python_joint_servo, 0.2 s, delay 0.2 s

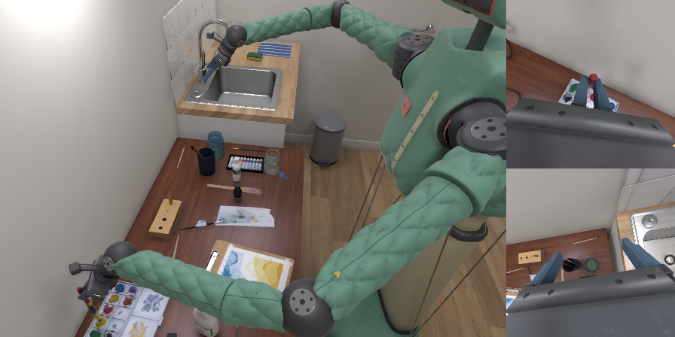R joints 79 79 -83 106 -117 55 41, 809 -580 436, 61 -5 -79, -9 -100 0, 109. L joints 64 34 -75 61 -138 46 46, 1095 334 192, 66 6 -75, 9 -100 0, 12. Torso joints 862. Base. Camera 635 842 1130, -2 -75 -66, -100 1 2
right.servo_j([1.381, 1.372, -1.456, 1.857, -2.049, 0.967, 0.714])
right.gripper.move(0.109)
left.servo_j([1.110, 0.586, -1.311, 1.071, -2.416, 0.804, 0.810])
left.gripper.move(0.012)
torso.move(0.862)
base.move(0.000, 0.000, 0.000)

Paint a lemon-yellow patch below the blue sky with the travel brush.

right.servo_j([1.381, 1.372, -1.456, 1.856, -2.048, 0.966, 0.713])
left.servo_j([1.110, 0.578, -1.312, 1.066, -2.421, 0.809, 0.813])
left.gripper.move(0.000)
